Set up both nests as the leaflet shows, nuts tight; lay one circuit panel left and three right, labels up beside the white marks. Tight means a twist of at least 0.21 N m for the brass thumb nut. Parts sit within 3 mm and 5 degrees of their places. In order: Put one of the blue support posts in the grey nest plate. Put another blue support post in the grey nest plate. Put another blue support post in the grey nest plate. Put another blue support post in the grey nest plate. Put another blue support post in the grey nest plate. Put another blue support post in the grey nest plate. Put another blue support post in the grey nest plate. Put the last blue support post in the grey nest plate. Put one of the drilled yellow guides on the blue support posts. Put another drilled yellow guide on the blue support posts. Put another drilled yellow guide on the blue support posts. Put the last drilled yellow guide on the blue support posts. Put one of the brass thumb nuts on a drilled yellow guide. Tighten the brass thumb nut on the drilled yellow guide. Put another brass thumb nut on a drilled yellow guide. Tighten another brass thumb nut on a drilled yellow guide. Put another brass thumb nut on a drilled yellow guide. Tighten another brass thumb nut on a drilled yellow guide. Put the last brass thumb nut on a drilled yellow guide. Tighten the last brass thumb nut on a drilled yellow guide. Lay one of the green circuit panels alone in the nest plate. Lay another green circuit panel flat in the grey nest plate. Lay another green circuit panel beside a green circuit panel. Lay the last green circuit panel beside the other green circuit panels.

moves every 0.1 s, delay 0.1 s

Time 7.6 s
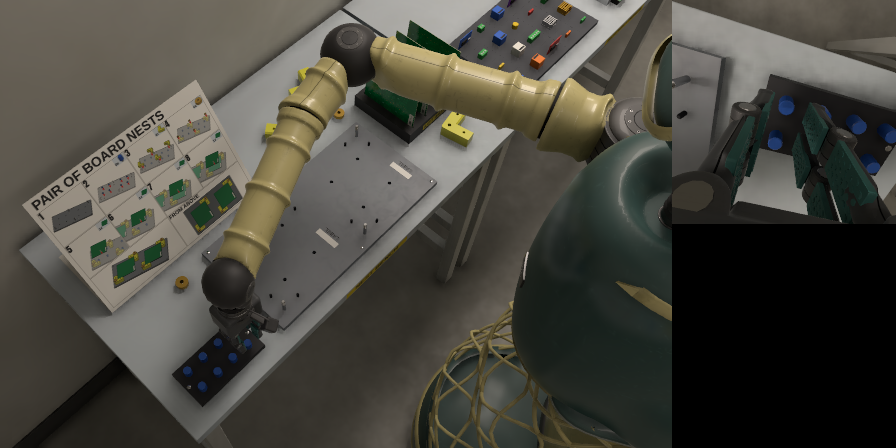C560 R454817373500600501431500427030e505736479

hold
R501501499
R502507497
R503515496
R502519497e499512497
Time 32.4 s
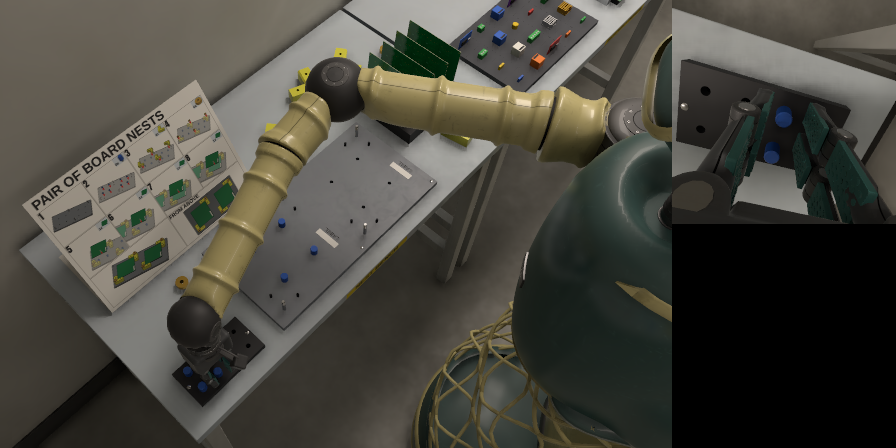C560 R441822357501600500432501427030e498738460

R500510500
R500503500
hold
R501499500
R500491500500500500496
R501482500
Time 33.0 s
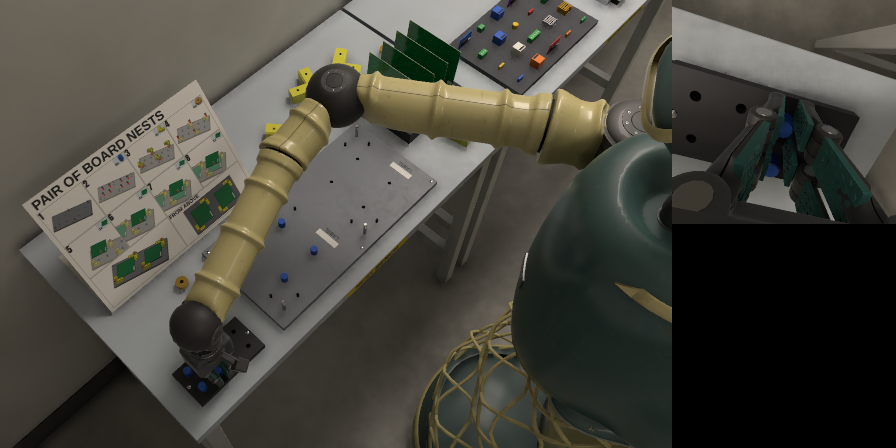C560 R441826357501600500432501427011e498741460

R504470504e501484509
R508464510
R518471525500500500500e510483533
R528485538e515488545
R534494547e520493553
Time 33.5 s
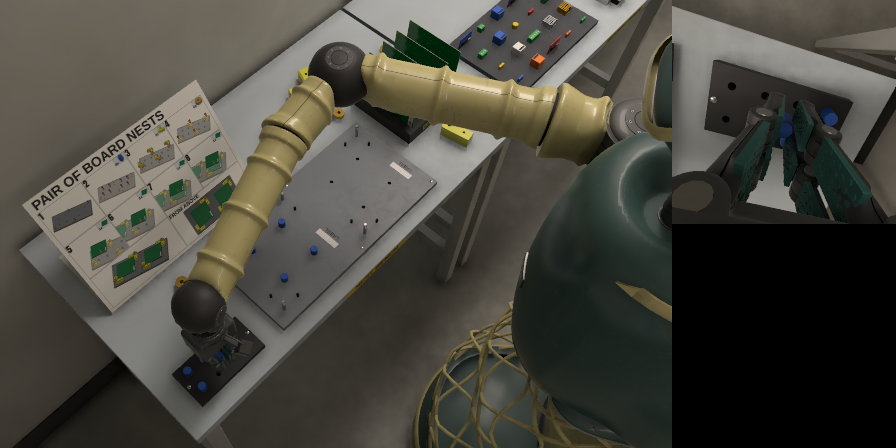C560 R445812362500600500432500427011e501733467

R536498549e523495553
R536500549e526495553
R536501549e528497551
R537500550e531498551
R537501550e534498550
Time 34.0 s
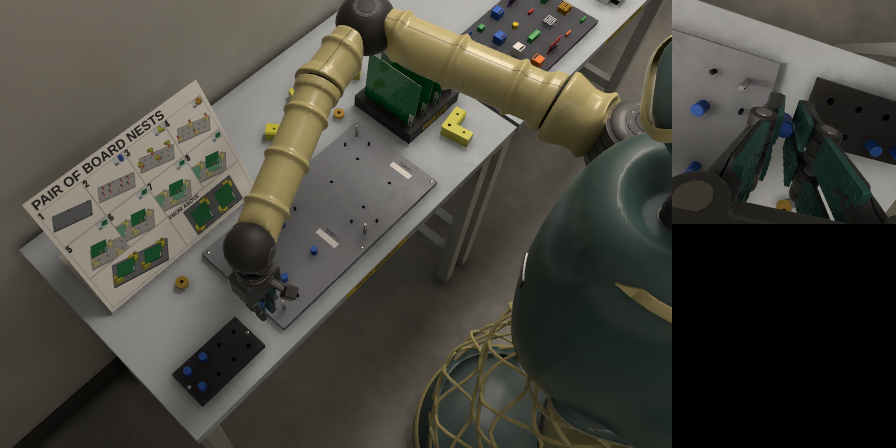C560 R464810388499600500432499427011e514729496

R537502549e536497547
R537501549e539498546
R536500549e542498545
R537500550e545499543
R537501550e548500541
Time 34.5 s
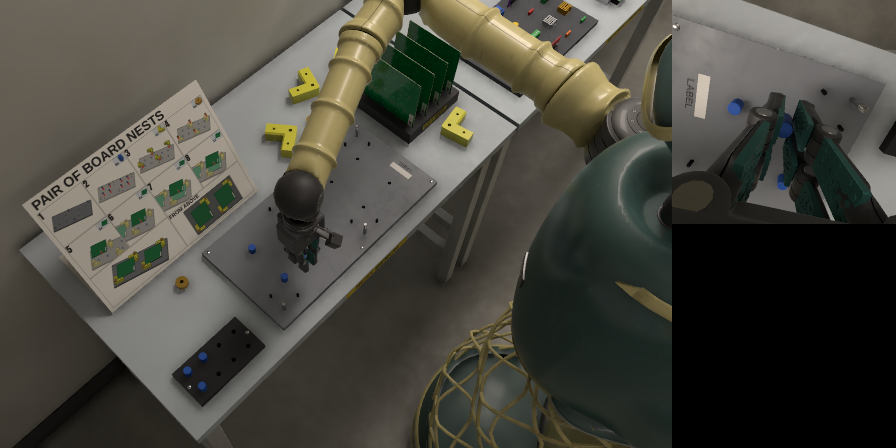C560 R484810414500600499432499427011e535728521

R537500550e553499541
R537501550e557500540
R537501549e558502535
R534503546e558502532
R530505541e553505525
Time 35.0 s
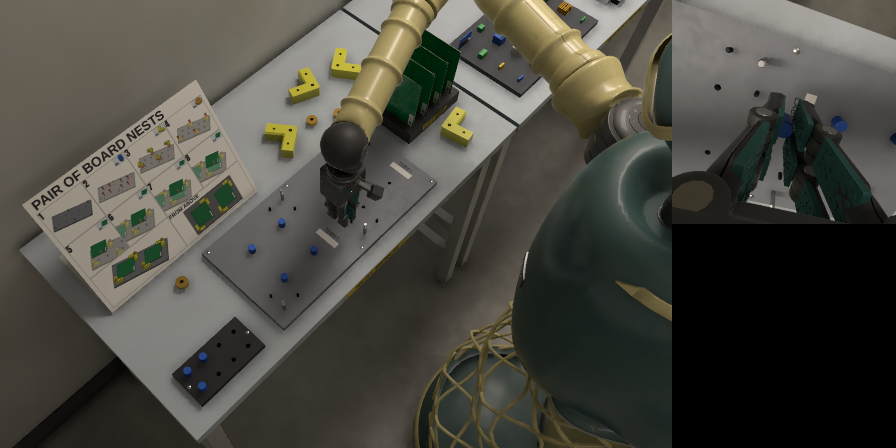C560 R504810440500600499432499427011e564728542

R522510531
R514517518
R506521508
R501523502
R500520500
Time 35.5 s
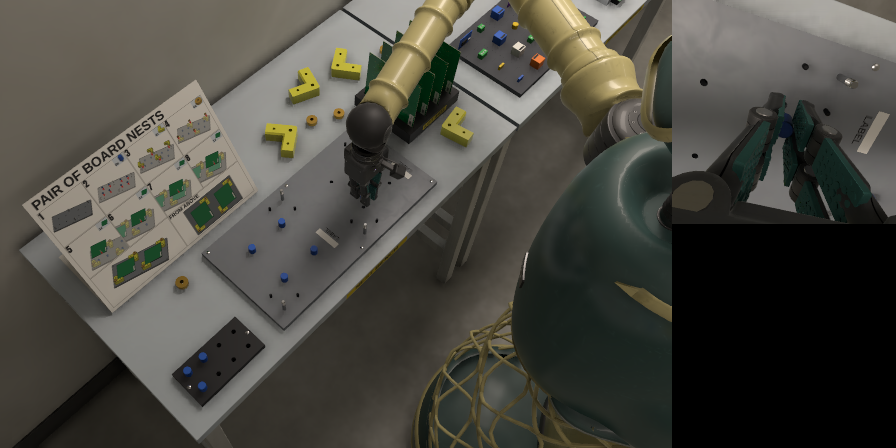C560 R515817454501600500432500427011e582732550

R500516500
R500512499
R500510499e499508500
R500508501
hold
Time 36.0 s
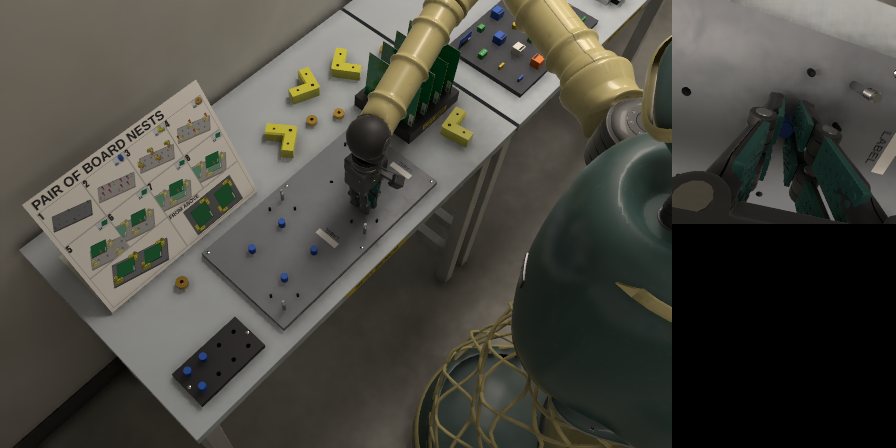C560 R515825454501600500432500427011e580735550

hold
R500500499500500500500
hold
hold
hold
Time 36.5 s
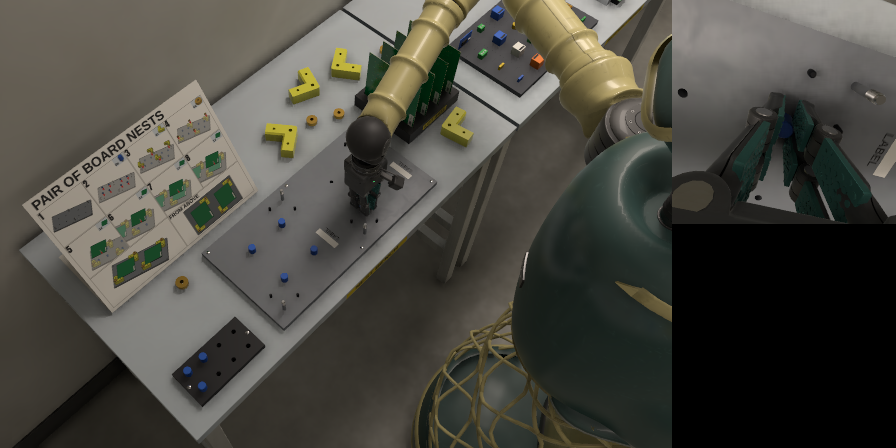C560 R515826454501600499432500427011e581736550

R500500500500500500519
hold
hold
hold
R500499499
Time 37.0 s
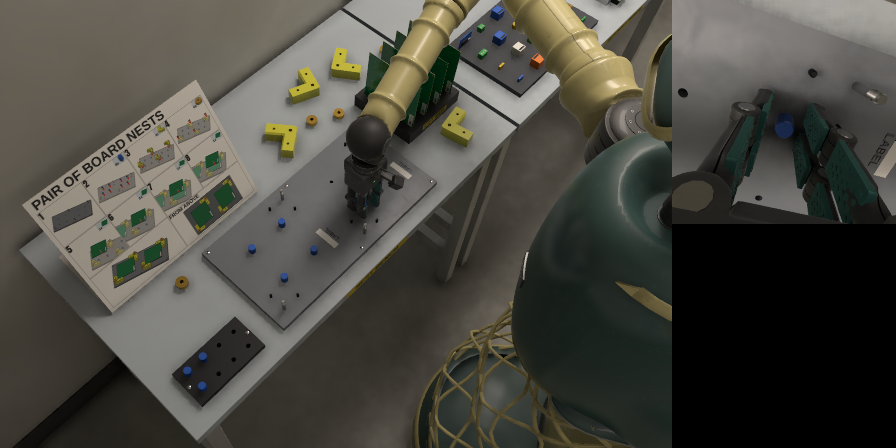C560 R515826454501600499432500427030e581736550

R500493500
R499485500
R495475495
R490470487e487487495
R478477474e466492485
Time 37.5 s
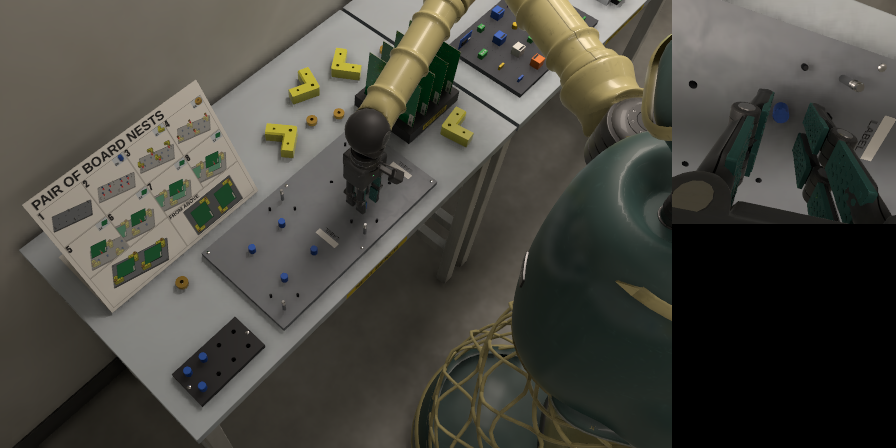C560 R513818453500600499432499427031e581733550

R466490462e447496475
R459497454e437496467
R458499452e439498464
R459500452e443499462
R459501452500500501500e446502459
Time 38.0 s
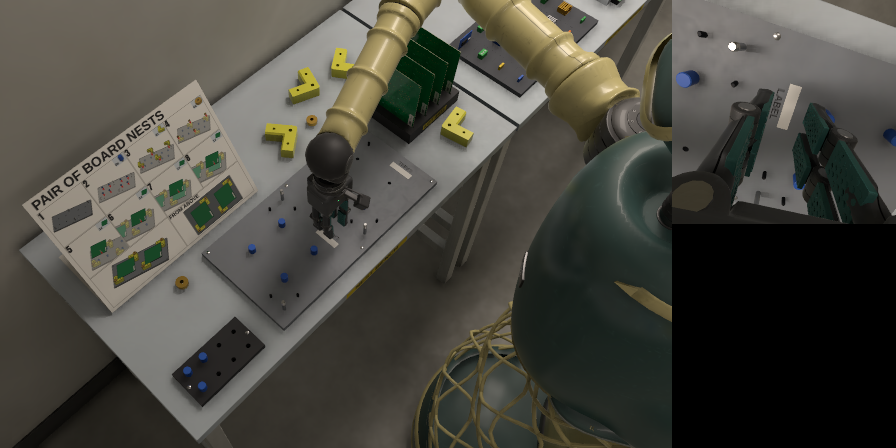C560 R494814432501600500432501427031e554729537

R458499453e452501460
R458500453e455503458
R458499453e457503455
R459500453e461503455
R459501453e464505454
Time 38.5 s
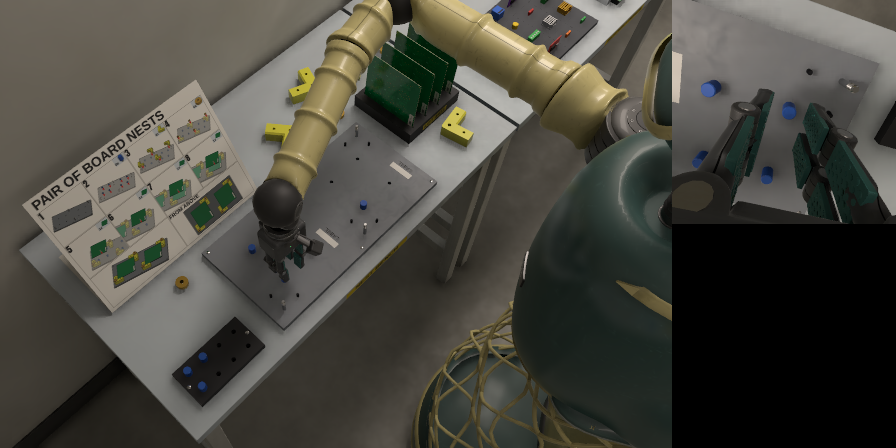C560 R471813407501600500432501427030e527730514

R458500453e466505452
R458499453e469503451
R459501454e472505450
R458501454e474506448
R458500454e476506446
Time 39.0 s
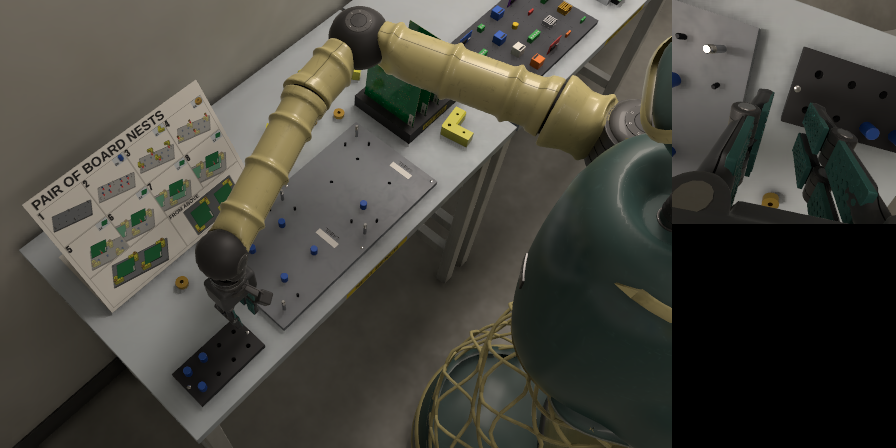C560 R449814382501600500432501427031e509733487

R463503459e481508451
R470505467e486508460
R481507480
R491509492
R498508499
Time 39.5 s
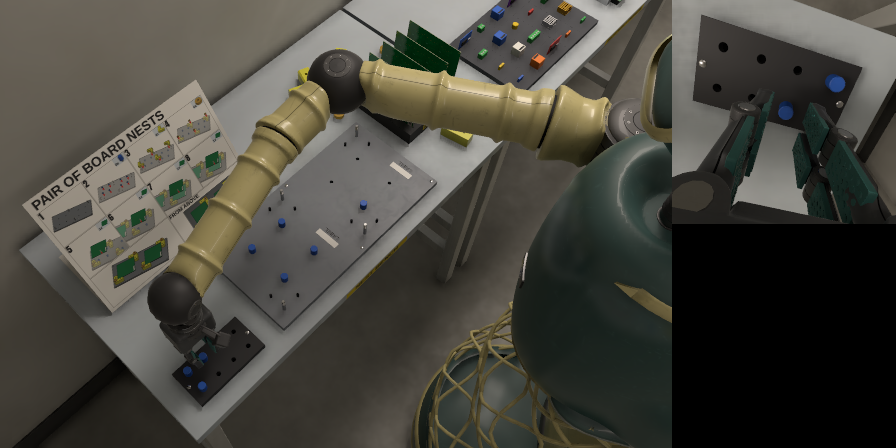C560 R433816365501600500432501427031e499736463

hold
hold
R499508501
R499517501
R500521501e500514499
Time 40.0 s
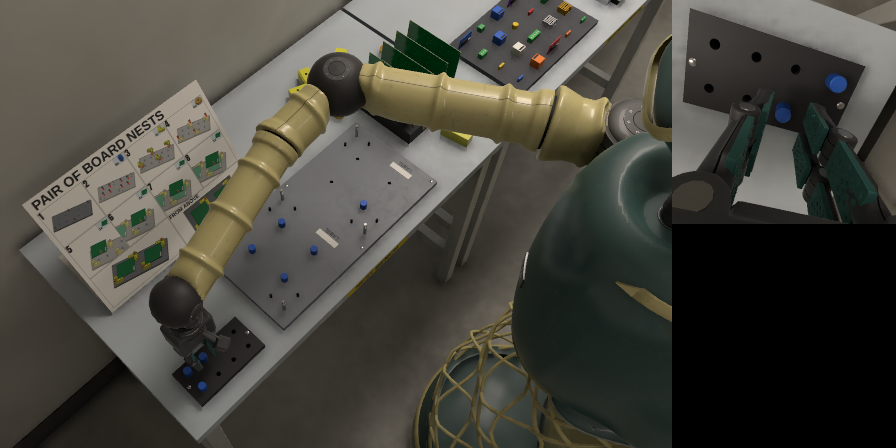C560 R433820365500600500432500427031e499737462

R500518501500500500477
R500510501
R500504500
hold
R500499499
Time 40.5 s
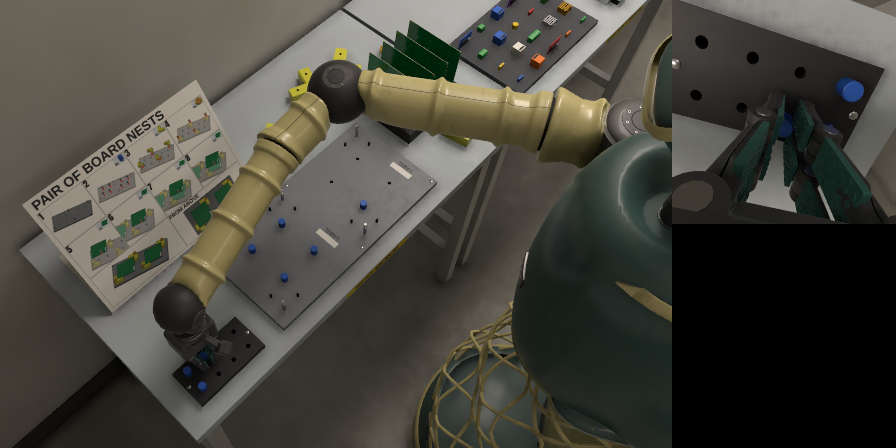C560 R433826365500600500432500427012e499742462

R500492500500500500495
R500482501
R503469504e501485509
R507463511
R516472527e510484532
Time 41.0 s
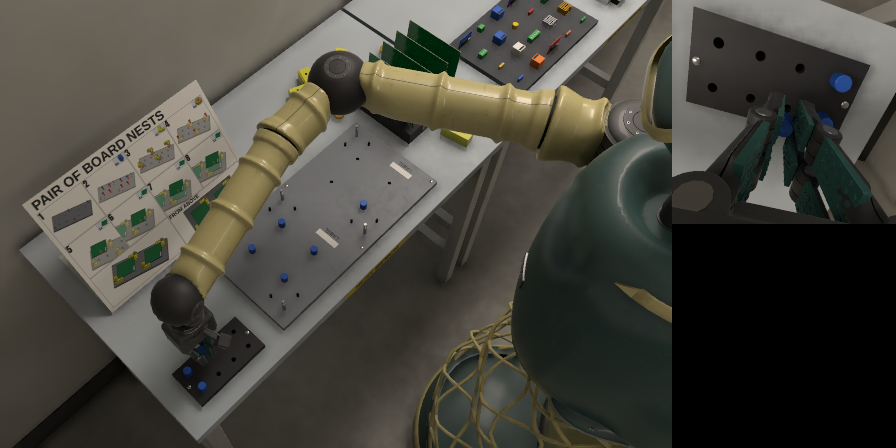C560 R433817366500600500432500427012e499737464

R525484542e517487547
R530495551e522492554
R531499554e526497556
R531499554e528497554
R532501553e530498551
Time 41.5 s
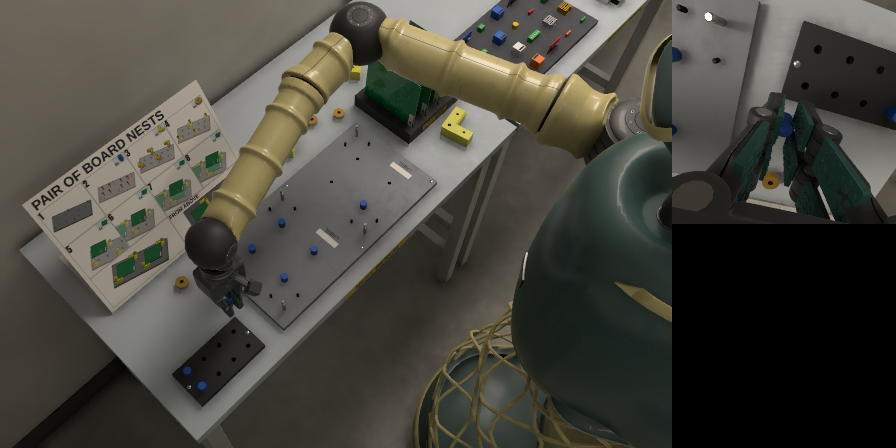C560 R447810390499600499432499427012e509731488

R531500554e533497550
R531501555e536497549
R532501554e538496546
R532501554e541496545
R532500554e544499544
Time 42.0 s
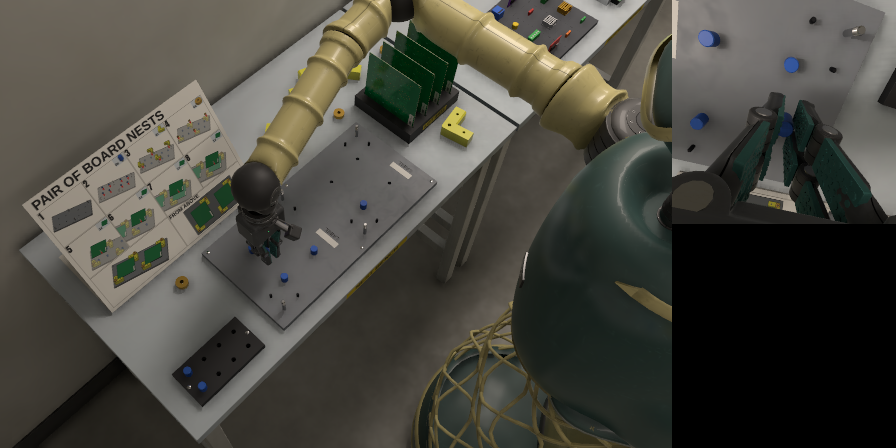C560 R465811418499600499432499427012e528729515

R531500554e545499540
R532502554e549500540
R532501555e552501538
R532500554e553500534
R532501553e556502532
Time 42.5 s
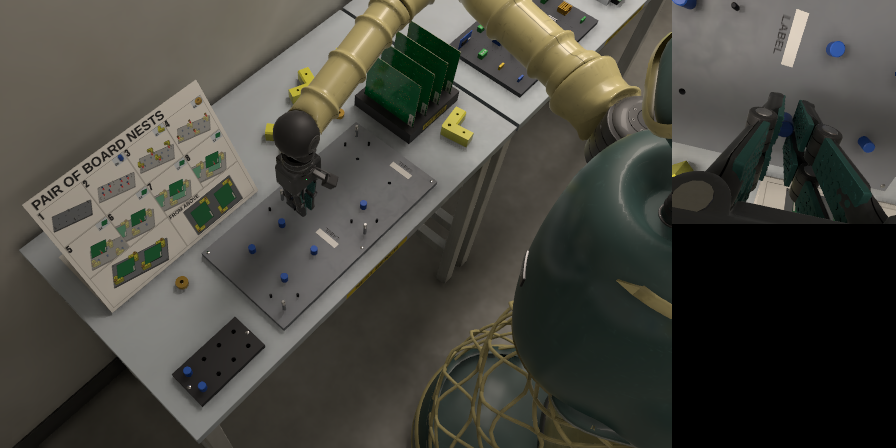C560 R482811447500600499432499427012e554729537

R529500550e552501526
R527504546e549502522
R519510534e536504515
R512517520e520507508
R504520509e505507502
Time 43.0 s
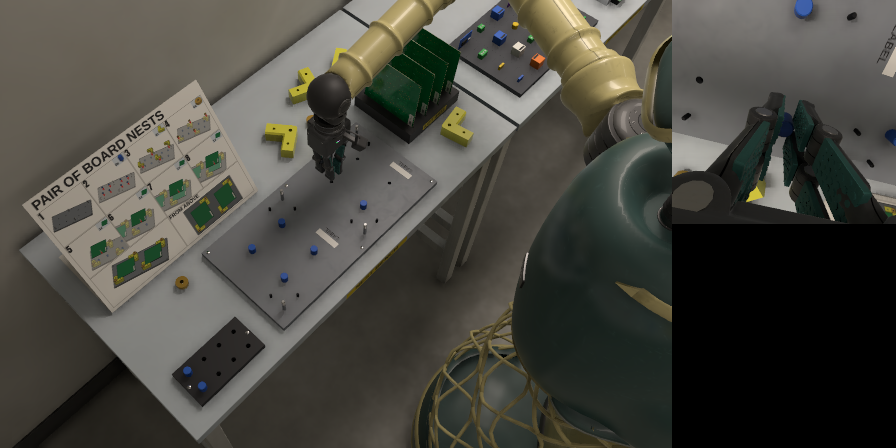C560 R496814470500600499432499427012e581731550

R501523502e499508500
R500521499e498509500
R500515500
R500512500
R500511499
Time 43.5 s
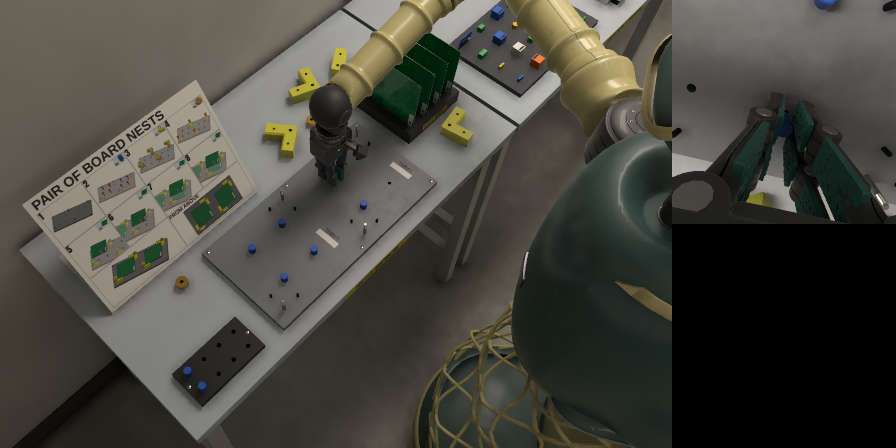C560 R496824471500600499432500427012e582735550

R500509500
hold
hold
R500500500
hold
hold
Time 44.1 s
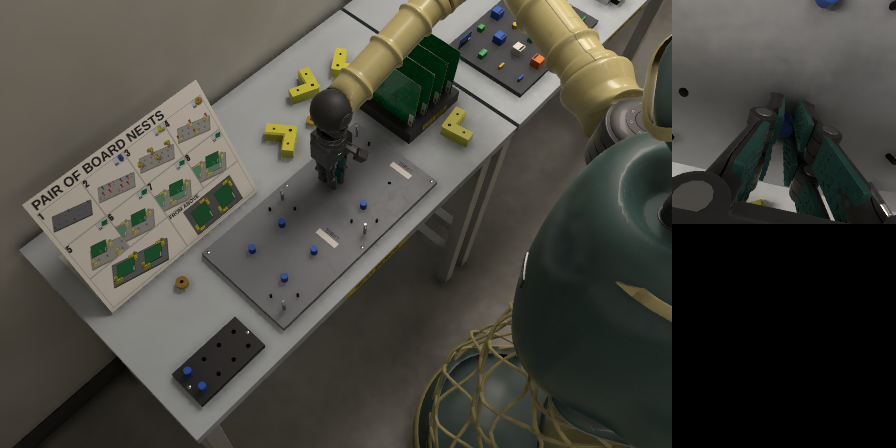C560 R496826471500600499432500427012e581735550

hold
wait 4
R500500500500500500519
hold
hold
hold
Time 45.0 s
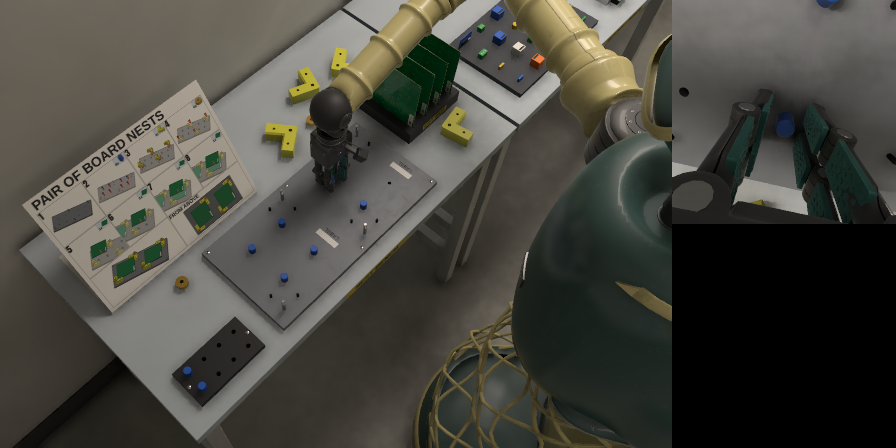C560 R496826471500600499432500427031e582735550

R500497499
R500490499
R499482498
R496474491
R491471481e485491494
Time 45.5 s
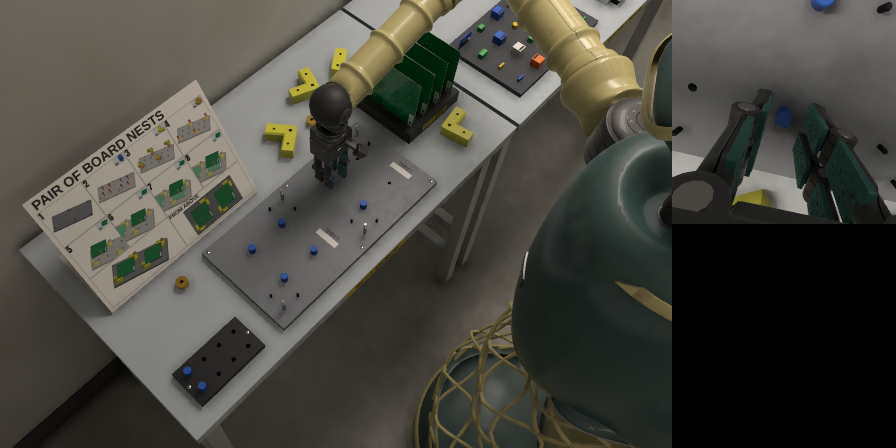C560 R496821471500600499432500427031e582733550

R482480464e466494486
R474493450e449496477
R471499443e441497470
R471499443e442499466
R472499443e445500464
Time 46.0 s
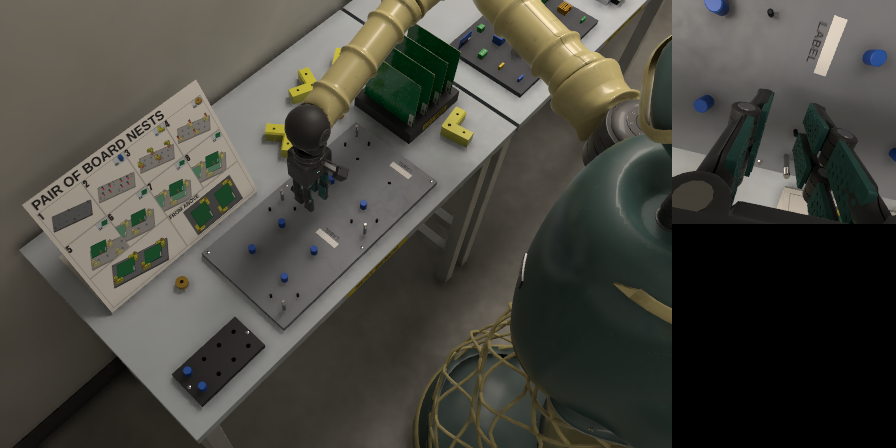C560 R484814448501600500432500427031e562730541

R472501443e448502462
R471500443e450502459
R472500443e453502457
R472500444e456503455
R472500444e460503455
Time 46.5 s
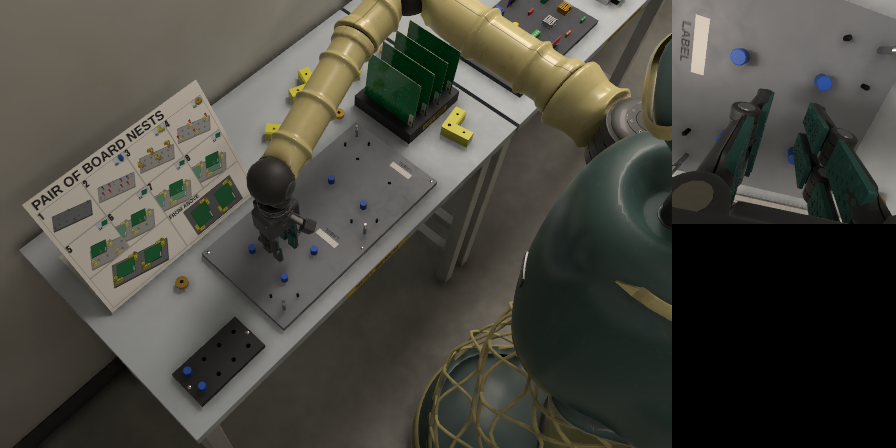C560 R469814418501600500432501427031e533730520

R472500444e462503452
R471500443e464504450
R471499444e467505449
R472500444e471505449
R472500444e472505446
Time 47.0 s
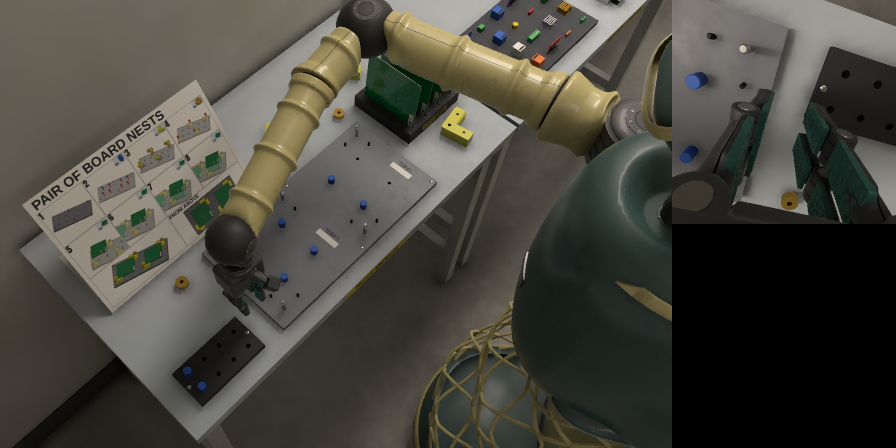C560 R453814388501600500432501427031e512732494

R471501444e475507444
R471499444e478505443
R474503446e482506444
R476502453e486505450
R480505464e491508460
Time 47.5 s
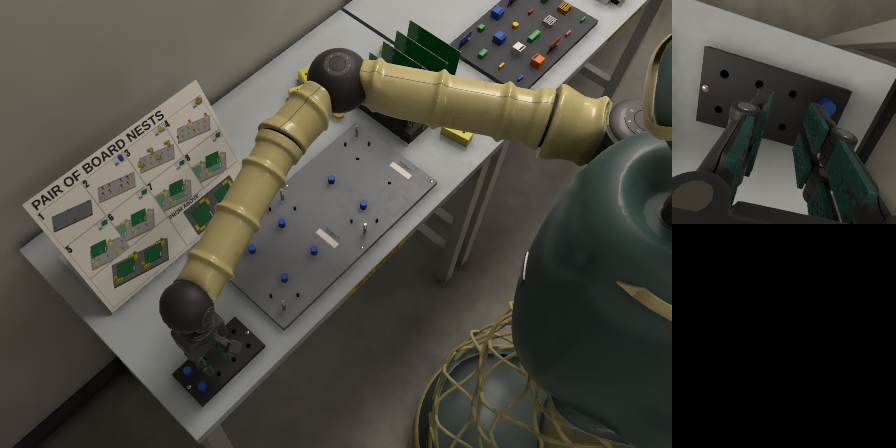C560 R438814358501600500432501427031e499735463

R488508480
R495509494
R499506501
hold
R500500500
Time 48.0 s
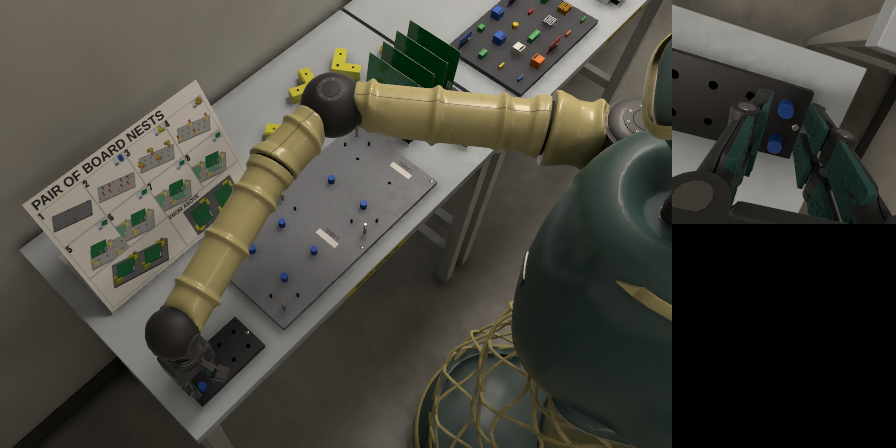C560 R434818351501600500432500427031e496738451

hold
R500502500
R500509500
R500516499
R500520498e500511497
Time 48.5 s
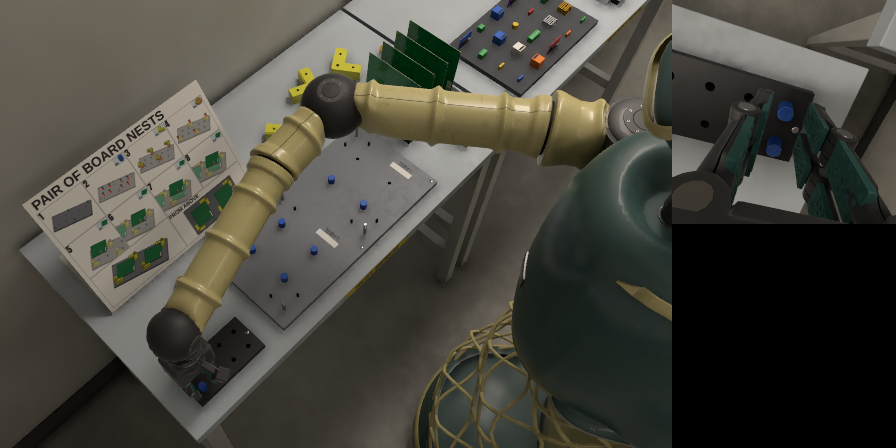C560 R434820350500600500432500427031e496739451

R501518498500500500477e500513498
R501511499
hold
hold
R500497500
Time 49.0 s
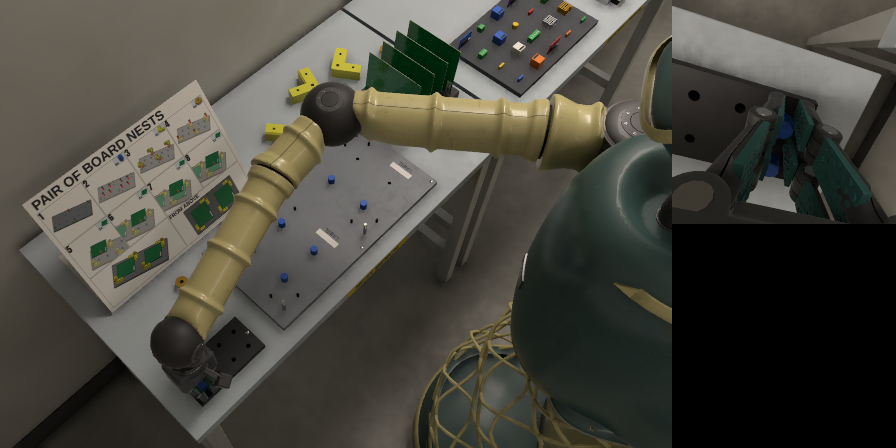C560 R434826350500600500432500427012e496743450

R500490500500500500495
R501480501
R504469505e501484509
R510464512e503482519
R522473527
